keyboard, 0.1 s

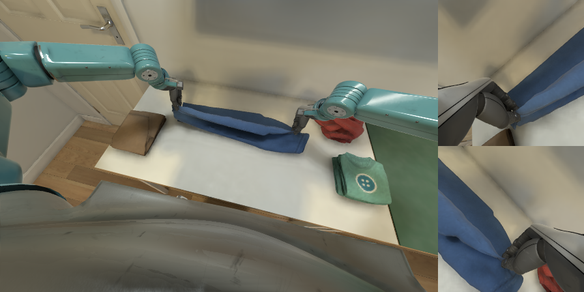R 303 480 328, -4 97 -23, 16 23 96, 0, tips 15 36 125, 21 49 125, 8 49 125. L -170 453 427, -3 97 -23, -13 -23 -96, 0, tips 15 -37 125, 21 -49 125, 4 -46 125. Base. Head 12 62. Camera 571, 0 88 47, 100 0 0

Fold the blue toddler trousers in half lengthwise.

R> d1 f2 w5 k2 L> d1 f5 w8 k2
